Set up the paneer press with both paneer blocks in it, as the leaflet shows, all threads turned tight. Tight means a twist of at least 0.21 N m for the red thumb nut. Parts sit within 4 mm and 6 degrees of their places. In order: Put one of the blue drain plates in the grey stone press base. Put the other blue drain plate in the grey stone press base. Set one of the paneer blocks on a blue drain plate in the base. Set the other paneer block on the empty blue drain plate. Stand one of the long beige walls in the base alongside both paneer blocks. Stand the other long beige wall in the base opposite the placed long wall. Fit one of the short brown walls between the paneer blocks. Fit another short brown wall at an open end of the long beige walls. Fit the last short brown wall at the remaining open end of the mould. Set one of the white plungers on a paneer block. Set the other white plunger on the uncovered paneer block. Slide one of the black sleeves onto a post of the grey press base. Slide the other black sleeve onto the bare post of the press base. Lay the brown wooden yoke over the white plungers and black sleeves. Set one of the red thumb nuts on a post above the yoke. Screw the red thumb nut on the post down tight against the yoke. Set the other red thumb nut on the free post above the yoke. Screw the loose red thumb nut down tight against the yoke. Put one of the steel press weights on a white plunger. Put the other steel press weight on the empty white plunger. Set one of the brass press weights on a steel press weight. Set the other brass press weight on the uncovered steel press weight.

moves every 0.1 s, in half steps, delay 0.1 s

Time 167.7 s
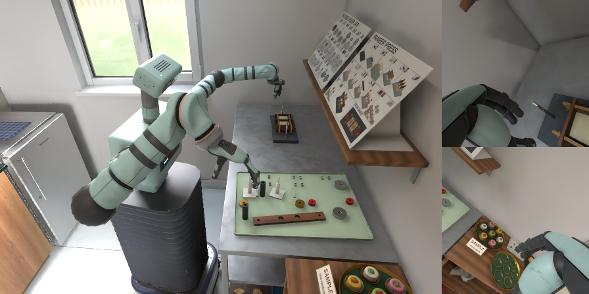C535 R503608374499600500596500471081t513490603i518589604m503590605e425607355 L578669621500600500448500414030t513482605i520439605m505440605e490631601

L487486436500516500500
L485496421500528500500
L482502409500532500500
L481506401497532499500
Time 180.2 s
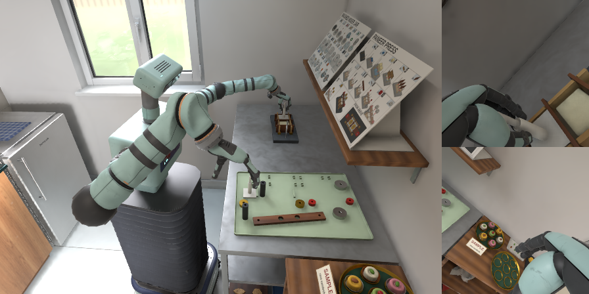C535 R503608374500600500596500471081t513490603i518589604m503590605e425607355 L588687613504600505400504502012t513473605i521447606m505450605e491648601

L497494499t500508500i500493500m500490500
L497482499i499495500
L496464500
L496446500
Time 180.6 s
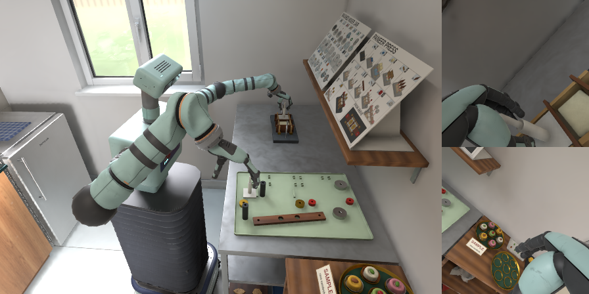C535 R503608374499600500596500471081t513490603i518589604m503590605e425607355 L588685613504600505400504502027t513481605i521440606m505441605e491648601

L497432499
L497428499
L497436499
L497462499
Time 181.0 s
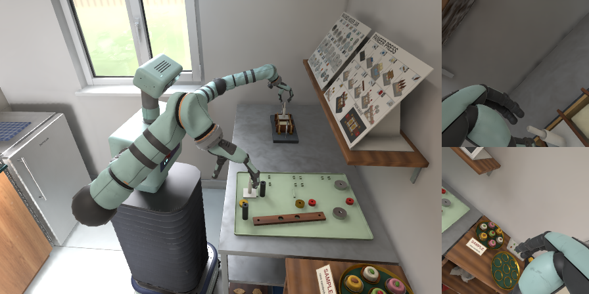C535 R503608374500600500596500471081t513490603i518589604m503590605e425607355 L588671613504600505400504502029t513481605i520440606m505440605e492642601

hold
L496496500
hold
B499500500
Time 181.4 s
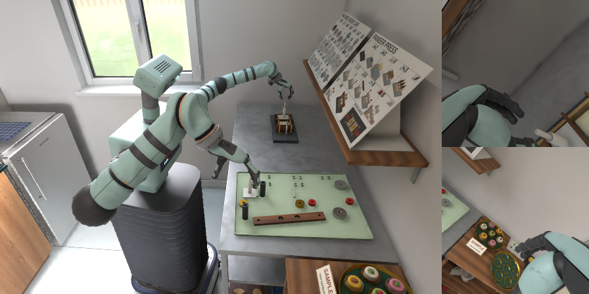C535 R503608374499600500596500471081t513490603i518589604m503590605e425607355 L588668613504600505400504502029t513481605i520440606m505440605e493641600

B491502500
B476505499
B463508499
B456510499
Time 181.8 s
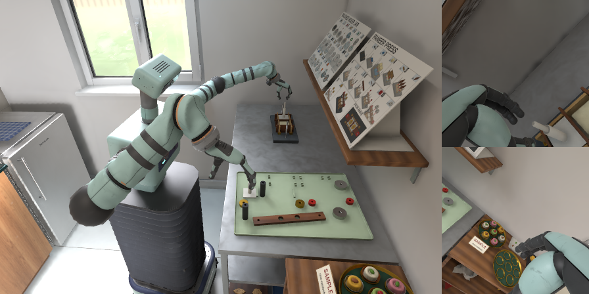C535 R499610376499600500595501470081t513490603i518589604m503590605e421607358 L584669615503600505400503502029t513481605i520440606m505440605e488640603

B456510499
B464508499
B479504500
hold
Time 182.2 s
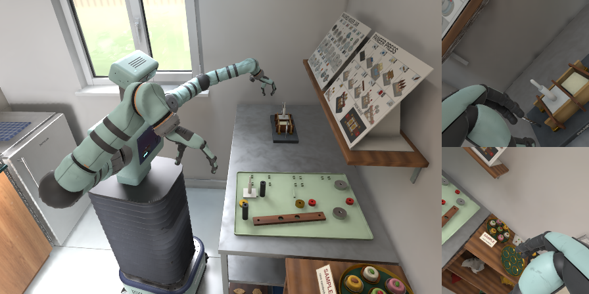C535 R478607387501600499595499470081t513490603i518589604m503590605e404607367 L565667626505600504400505502029t513481605i520440606m505440605e473640612

hold
L509500492
hold
hold
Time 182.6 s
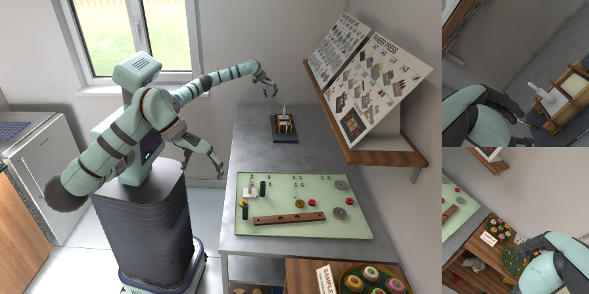C535 R483609384499600500595501470081t513490603i518589604m503590605e403607368 L568669624504600505400503502029t513481605i520440606m505440605e472641612

hold
hold
hold
hold
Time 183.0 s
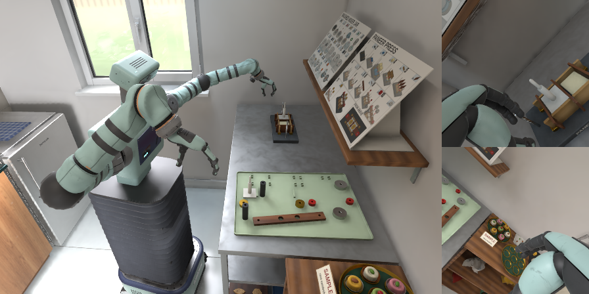C535 R480608386500600500595500470081t513490603i518589604m503590605e403607368 L566668625504600505400504502029t513481605i520440606m505440605e471641613

hold
L488484477t500499500i500501500m500501500
L478478450
L474486424
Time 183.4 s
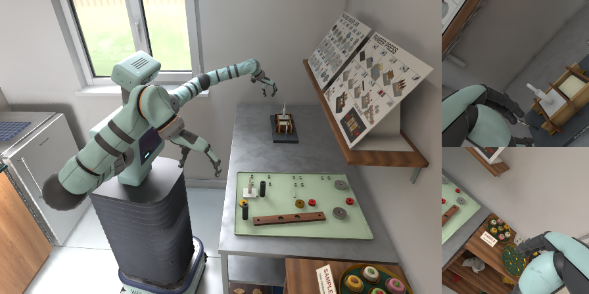C535 R481608386499600500595500470081t513490603i518589604m503590605e403607368 L566667621504600505400504502028t513481605i520441606m505440605e470640613

L472498405498502501500
L471504399
L470508400
L468510401496502502500
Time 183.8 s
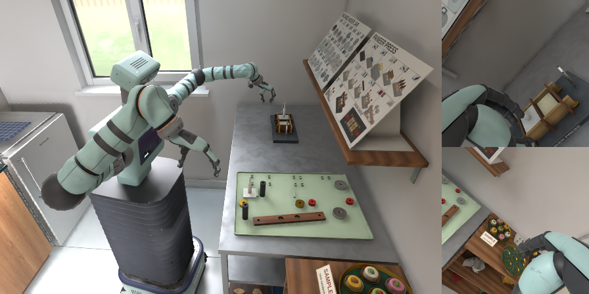C535 R481608386499600500595501470081t513490603i518589604m503590605e403607368 L560667601504600505400504503027t513481605i520441606m505441605e464634616

L468508401
L470508402498502501500
L471508399
L470508402498502501500
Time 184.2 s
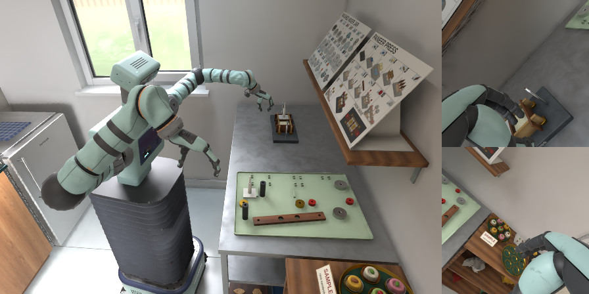C535 R481608386500600500595500470081t513490603i518589604m503590605e403607368 L554670578504600504400503504027t513481605i520441606m505441605e464632616

L470508402
L470508402499502503500
L470508402497502503500
L470508402
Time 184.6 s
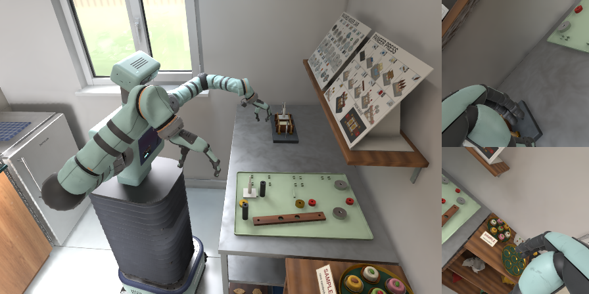C535 R481608386499600500595500470081t513490603i518589604m503590605e403607368 L548673556502600503400502505027t513481605i520441606m505441605e472639612

L470508402498502501500
L470508402
L471510404498502501500
L471510404
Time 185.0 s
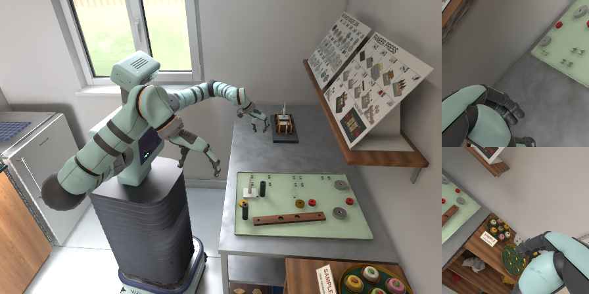C535 R481608386499600500595500470081t513490603i518589604m503590605e403607368 L541675534502600503400502506027t513481605i520441606m505441605e484645602

L470508402498502501500
L470508402e551522421
L471510404e546520419
L471508404498502501500e539514415
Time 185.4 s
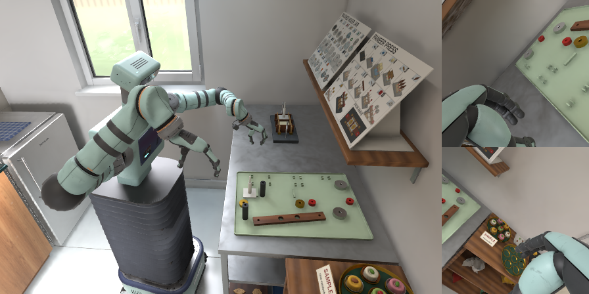C535 R481608385499600500595500470081t513490603i518589604m503590605e403607368 L535678512502600502400501507027t513481605i520441606m505441605e496650587

L470508402
L469510404498502501500
L469510404496502502500
L472510405
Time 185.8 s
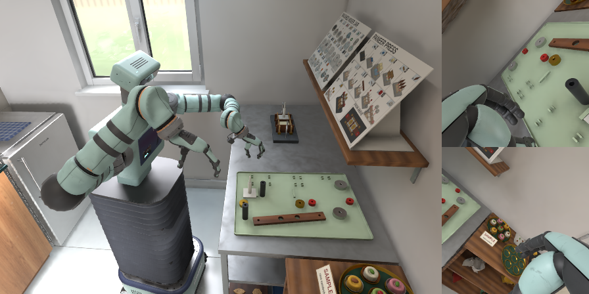C535 R481609385499600500595500470081t513490603i518589604m503590605e403607368 L528681487501600501400501508027t513481605i520441606m505441605e505651562

L472512412e509512411
L476514430498502501500
L484514453
L493506479
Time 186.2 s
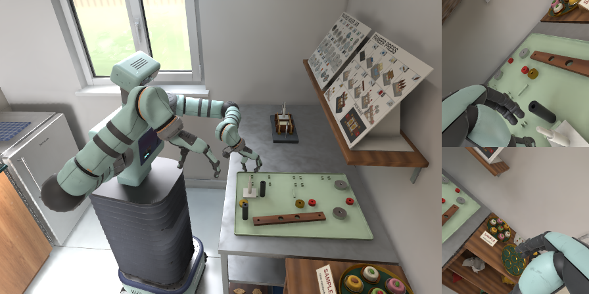C535 R481609385500600500595500470081t513490603i518589604m503590605e403607368 L524684471500600501400500509027t513481605i520441606m505441605e506653548

L497500497
hold
hold
hold
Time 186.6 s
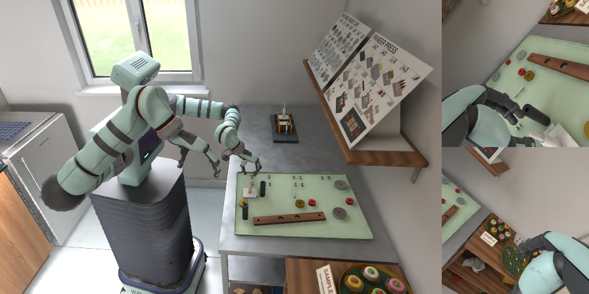C535 R481608385500600500595500470081t513490603i518589604m503590605e403607368 L524685469500600500400500509027t513481605i520441606m505441605e506653545

hold
L498496505
L499498507
hold
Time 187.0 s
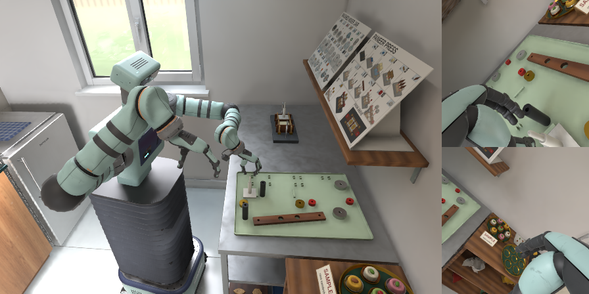C535 R481609385500600500595500470081t513490603i518589604m503590605e403607368 L524685470500600500400500509027t513481605i520441606m505441605e506653546

hold
L499496503
hold
L499508503
L499534503
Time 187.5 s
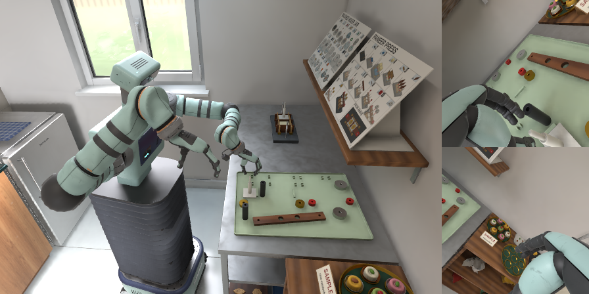C535 R481609385500600500595500470081t513490603i518589604m503590605e403607368 L524686470500600500400500509027t513481605i520441606m505441605e506653546

L497550503
L497552503
L499544503
L498534501
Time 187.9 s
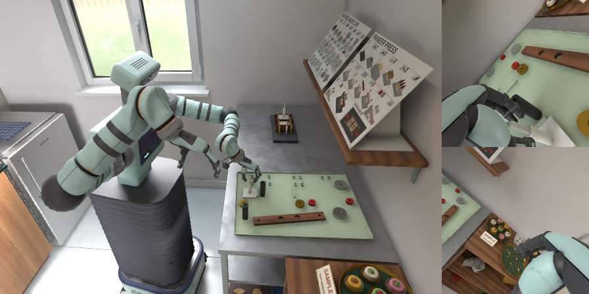C535 R481609385500600500595500470081t513490603i518589604m503590605e403607368 L524697470500600500400500509027t513481605i520441606m505441605e504660547

L498522501
L497508503
hold
hold
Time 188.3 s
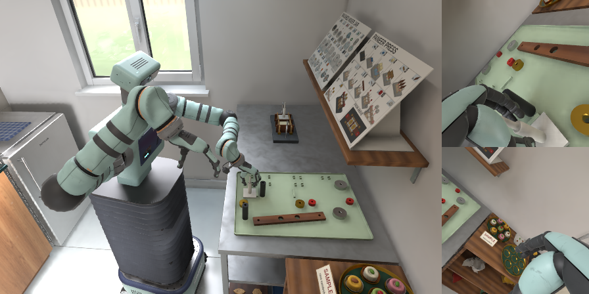C535 R481609385500600500595500470081t513490603i518589604m503590605e403607368 L524701470500600500400500509027t513481605i520441606m505441605e503664547

hold
L499498503t500495500i500506500m500504500
L498500501
L498500501t500495500i500507500m500504500
Lt500496500i500507500m500504501
Lt500495500i500506500m500504501
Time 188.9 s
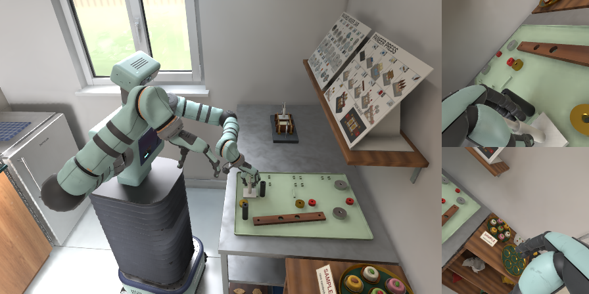C535 R481609385500600500595500470081t513490603i518589604m503590605e403607368 L524702470500600500400500509018t513476605i520447606m505444605e503664547

Lt500495500m500505500
Lt500499499
L499494503t500494498i499505498m500503498
L499478503t501489496i498508497m500504497
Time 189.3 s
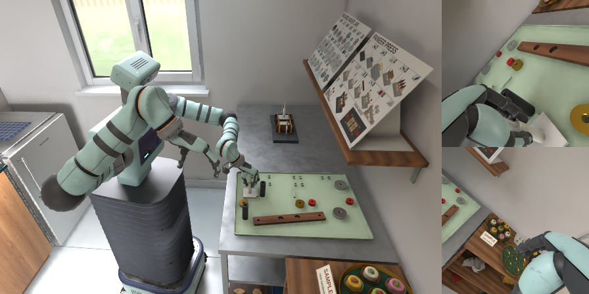C535 R481609385500600500595500470081t513490603i518589604m503590605e403607368 L524701470500600500400500509011t513474605i521451606m505449606e503664547

L500456504t501485495i498508497m500505497
L501430508
L505410515i498508497
L513406534t502485495i498509497m499506498
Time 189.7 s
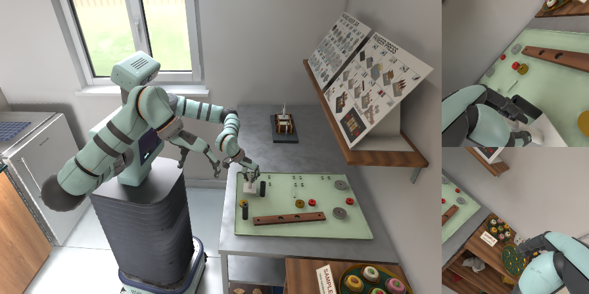C535 R481609385500600500595500470081t513490603i518589604m503590605e403607368 L524693470500600500400500509008t513472604i520452606m506450604e505658547

L523416553t503483494i498510496m499507497e505456541
L534434573t503481493i498511496m499508497e499476557
L541454585
L544472592
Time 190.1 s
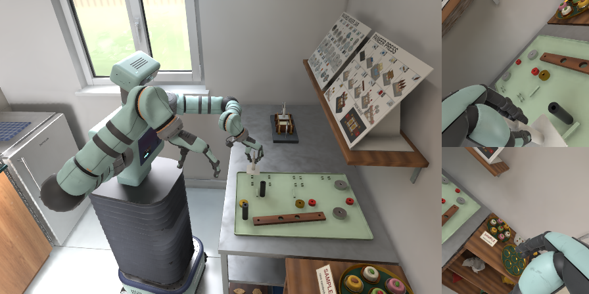C535 R481609385500600500595500470081t513490603i518589604m503590605e403607368 L529675481500600500400500509008t513472604i520453606m505450605e506648557

L545482594
L544488596
L544490596e473514568
L546488596
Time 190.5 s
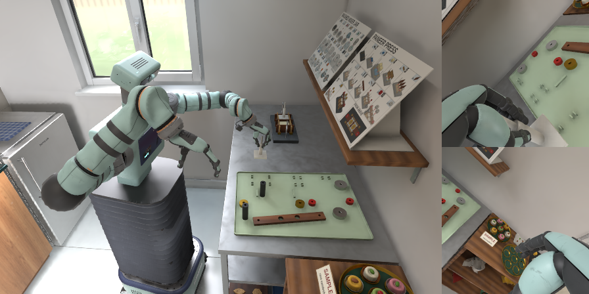C535 R481609385500600500595500470081t513490603i518589604m503590605e403607368 L540671502500600500400500509007t513471604i520453606m505450605e502648575

L546488596
L545488594
L545488594502502499500
L545488594
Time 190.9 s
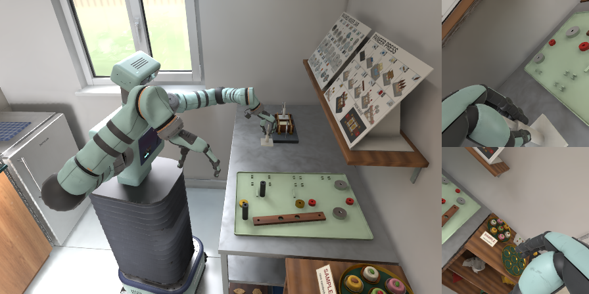C535 R481608385500600500595500470081t513490603i518589604m503590605e403607368 L550669523500600500400500509007t513471604i520453606m505450605e495649588

L545488594
L543488595e480504524
L543488595
L545488594
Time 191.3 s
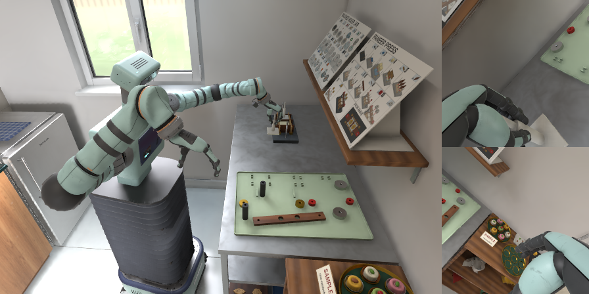C535 R481608386500600500595500470081t513490603i518589604m503590605e403607368 L562666547500600500401500510007t513471604i520453606m505450605e488649598

L545488594
L544488592
L544488592
L544488592
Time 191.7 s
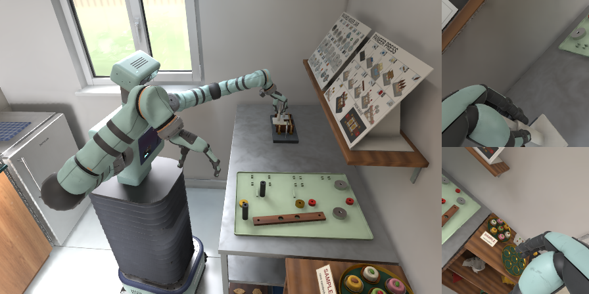C535 R481608386500600500595500470081t513490603i518589604m503590605e403607368 L572665565500600500401500510007t513471604i520453606m505450605e487648599

L544494592
L544508590
L540526583
L531552561
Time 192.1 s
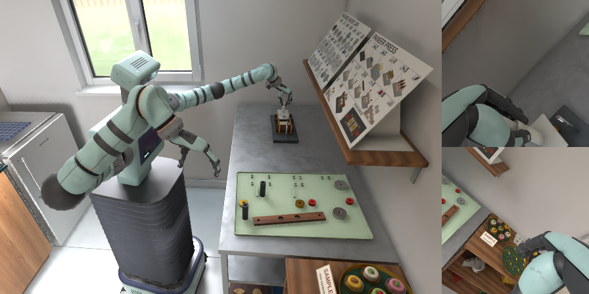C535 R481608386500600500595500470081t513490603i518589604m503590605e403607368 L582665586499600500401500510007t513471604i520453606m505450605e490646595

L519572538502500499500
L508568518
L500552504
L497526499t502485495i497509496m500507497
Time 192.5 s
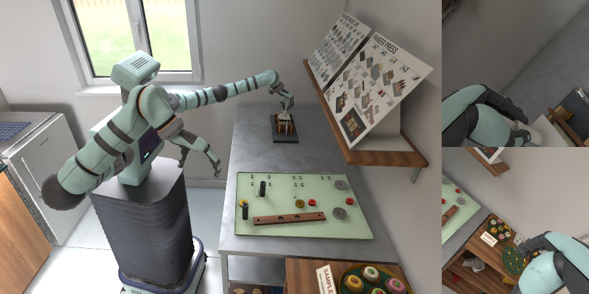C535 R481608386499600500595500470081t513490603i518589604m503590605e403607368 L587679597499600500401499510007t513471604i520453606m505450605e493649590

L497504497t502488496i498508497m500506498
hold
hold
hold
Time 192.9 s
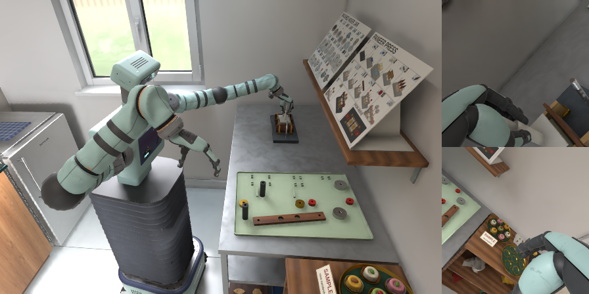C535 R481608386500600500595500470081t513490603i518589604m503590605e403607368 L587683596500600500401500510007t513471604i520453606m505449605e493651591

hold
L497496497
L494494496
hold
hold
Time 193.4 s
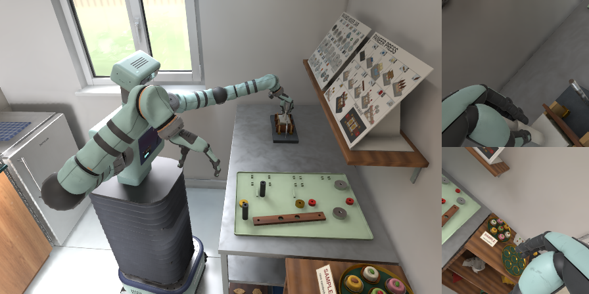C535 R481608386499600500595500470081t513490603i518589604m503590605e403607368 L587683596500600500401500510007t513471604i521453606m505449605e493651591

hold
L497498497497502493500
L493500494497504488500
L492500497497502493500
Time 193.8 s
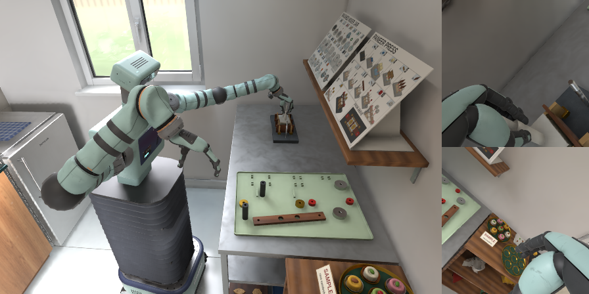C535 R481608386499600500595500470081t513490603i518589604m503590605e403607368 L587683596502600499401502511007t513471604i521453606m505449605e492652592

L496502500
L497506499
L497508497
L497508499
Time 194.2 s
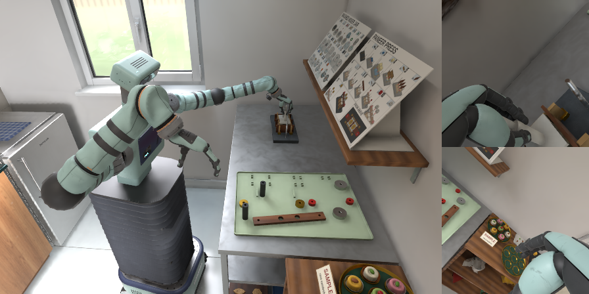C535 R481608386500600500595500470081t513490603i518589604m503590605e403607368 L587684595505600498401505512007t513471604i521453606m505449605e490654594

L497508499
hold
hold
hold
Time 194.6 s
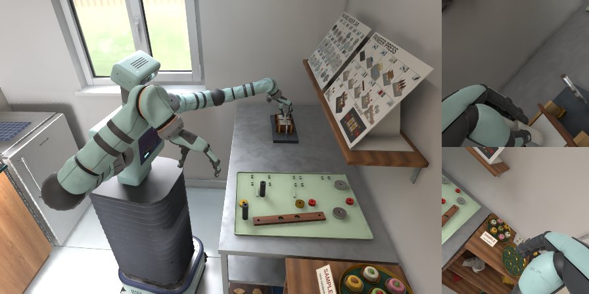C535 R481608386499600500595500470081t513490603i518589604m503590605e403607368 L587687595505600498401505512007t513471604i521453606m505449605e490655594

L496496500t501494498i499504498m500503498
L496498500t501500500i500501500m500501500
Lt500501500i500499500m500499500
Lt500501500i500498500m500498500
L497496499t500502500i500498500m500497500
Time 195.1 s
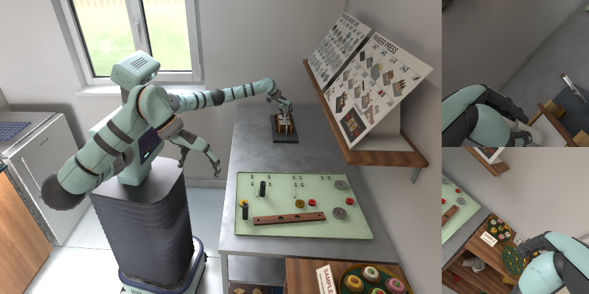C535 R481608386500600500595500470081t513490603i518589604m503590605e403607368 L587687595505600498401505512010t513473604i521452606m505449606e489655594

Lt500502500i500497500m500497500
Lt500508500i499489500m500492500
L497494499t500512500i499485500m500488500
L497478499t500510500m500491500
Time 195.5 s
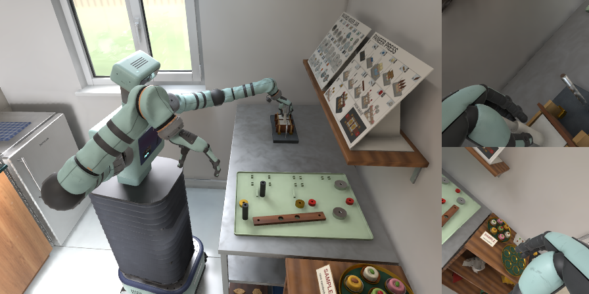C535 R481608386500600500595500470081t513490603i518589604m503590605e403607368 L587687595505600498401505512018t513476604i521448606m505444605e489655594

L496458500
L495432493t500502500m501499500
L492414486
L482414464
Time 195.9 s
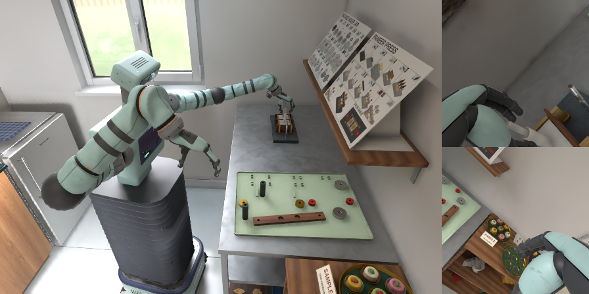C535 R481608386499600500595500470081t513490603i518589604m503590605e403607368 L587679595505600498401505512038t513486604i520436606m505435606e490651594

L474428439500502500500
L466458423500504500500
L463486409501504502500
L461506406501504502500
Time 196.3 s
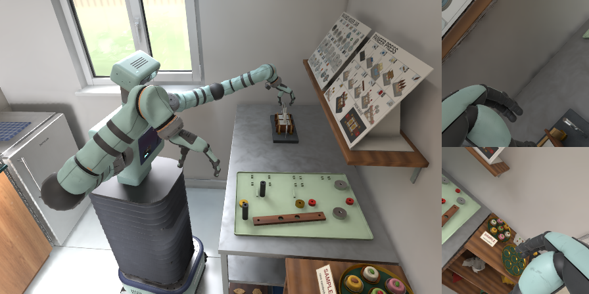C535 R481608386500600500595500470081t513490603i518589604m503590605e403607368 L582664583505600498401506513038t513486604i520435606m506435606e489648597

L461518406499504503500
L462520403499504503500
L462522403499504503500
L461522406498504501500
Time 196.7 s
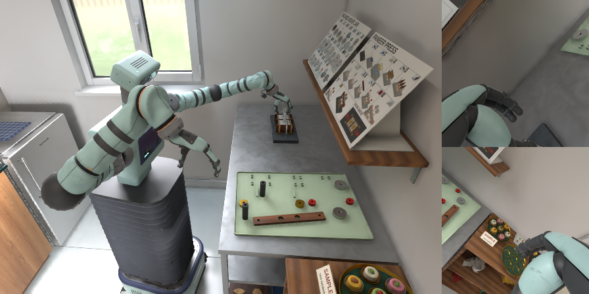C535 R481608386499600500595501470081t513490603i518589604m503590605e403607368 L574667562504600499401504516038t513486604i520435606m506435606e488651598

L461520406498504501500
L461520406499504503500
L462520408499504503500
L462520408501504502500
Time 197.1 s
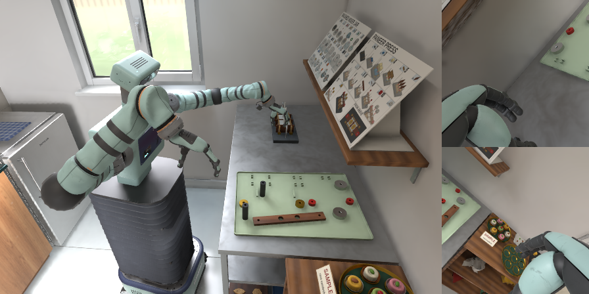C535 R481608386499600500595500470081t513490603i518589604m503590605e403607368 L566673541503600499402503518038t513486604i520435606m506435606e490654594

L462518408501504502500
L462518408498504501500
L462520408498504501500
L462518408501504502500
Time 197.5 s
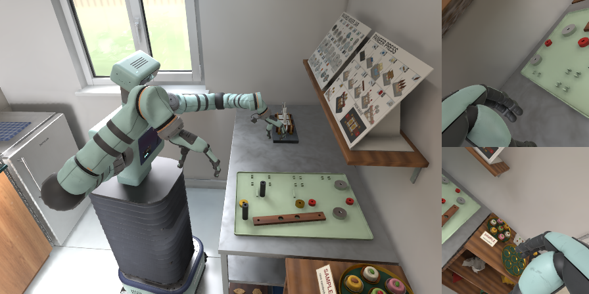C535 R481608385499600500595500470081t513490603i518589604m503590605e403607368 L558678520502600499402503521038t513486604i520435606m506435606e495657585

L462518408501504502500
L462520408498504501500
L462520408498504501500
L463518409501504502500
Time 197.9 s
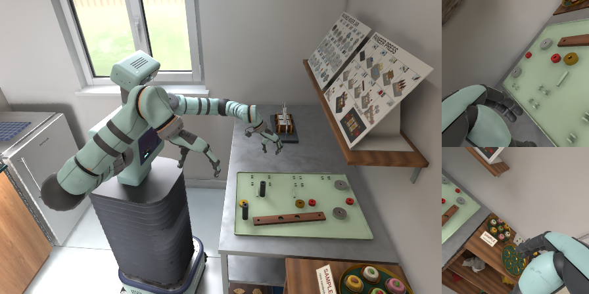C535 R481608385500600500595500470081t513490603i518589604m503590605e403607368 L550683498502600500403502523038t513486604i520435606m506435606e500660571

L463518409501504502500
L464520411498504501500
L466522417498504501500
L471522434
